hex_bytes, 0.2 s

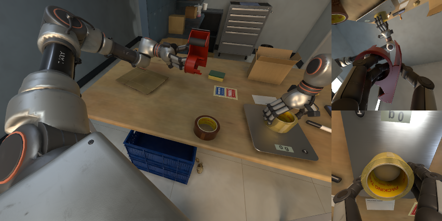R 489 439 383, 0 100 0, -100 0 7, 93, tips 0 -54 145, 23 52 146, 0 56 146, -23 51 146. L 114 264 568, 87 1 -49, 45 -42 79, 16, tips 0 35 144, 23 -10 147, 0 1 144, -23 -10 147. Base. Camera 495, 0 71 70, 100 0 0

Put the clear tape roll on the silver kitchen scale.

80180583F800800800615800800800800800800800800800800800800800800800800800800FD5800800800800800800800800800800800800800800800
